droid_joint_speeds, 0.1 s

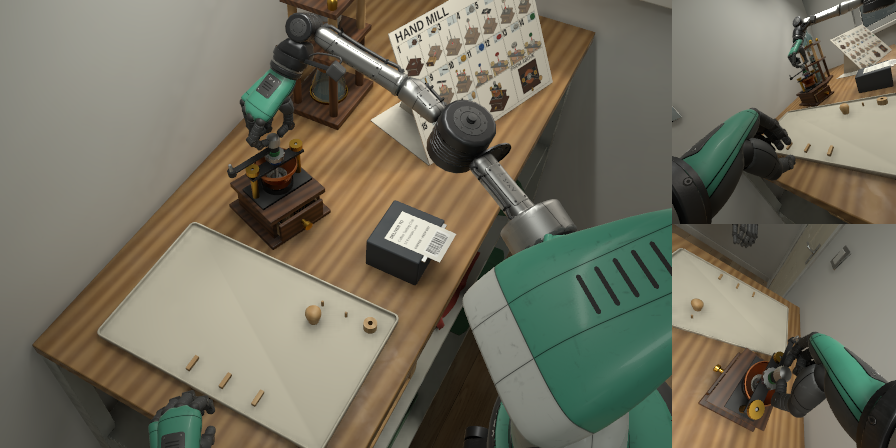R joints 123 47 -99 33 127 -92 -67, 619 -430 1050, 0 0 -100, 53 85 0, 12, tips 17 27 106, 18 64 108, 7 44 71, -10 40 63, -21 39 57. L joints 67 48 -43 94 115 -57 -35, 564 85 968, 1 -55 -83, -41 76 -51, 16, tips 15 -32 124, 21 -62 125, 4 -62 125, -13 -63 122, -28 -65 109. Torso joints 173. Base. Camera 256 473 2004, 16 -61 -78, -97 -25 -1

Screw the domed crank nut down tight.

[0.11, 0.43, -0.05, 0.79, -0.16, 0.50, 0.75, 1.00, 0.000, 0.000, 0.000, 0.000, 0.000, 0.000, 0.000, 0.000, -0.009, 0.000, 0.000, 0.000, -0.003, 0.001, -0.016, 0.01, 0.00, -0.01, 0.01, -0.01, 0.00, 0.01, 0.84, 0.000, 0.000, 0.000, 0.000, 0.000, 0.000, 0.000, 0.000, 0.000, 0.000, 0.000, 0.000, 0.000, 0.000, 0.000, 0.000, 0.000, 0.000, 0.00]
